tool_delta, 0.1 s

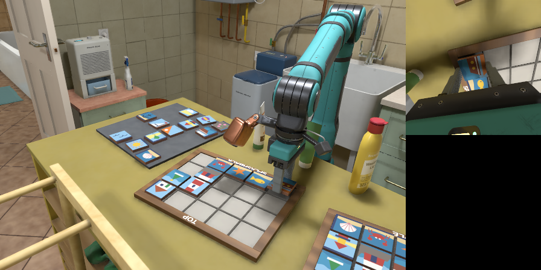R 202 468 636, 0 100 0, -59 0 -81, 54. Camera 507, 0 47 88, 100 -1 0

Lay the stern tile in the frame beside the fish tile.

R500500503500500500490
